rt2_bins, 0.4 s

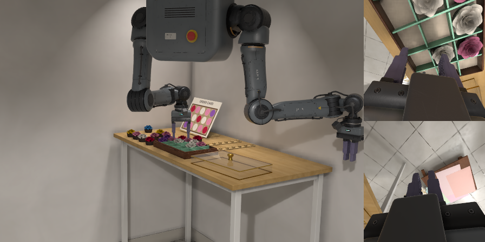R 201 -591 887, 0 0 -100, -28 -96 0, 16. L 288 217 864, 0 -1 -100, 52 -86 0, 60. Base. Camera -1572 -919 1299, 84 51 -16, 52 -85 1

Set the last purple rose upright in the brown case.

0 128 128 128 128 128 128 212 175 182 124 128 128 170 93 128 128 128
